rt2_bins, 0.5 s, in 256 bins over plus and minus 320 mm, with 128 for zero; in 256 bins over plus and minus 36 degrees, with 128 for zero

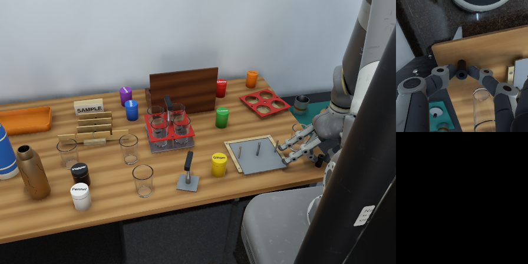R 416 -187 41, 0 0 -100, 18 98 0, 18, tips 0 -22 176, 30 121 160, 0 19 178, -30 121 160. Base. Camera -257 376 761, 75 -18 -64, -20 -98 4

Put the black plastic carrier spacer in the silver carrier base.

0 128 128 134 128 128 128 255 128 134 125 128 123 133 128 118 123 128 123 133 128 128 128
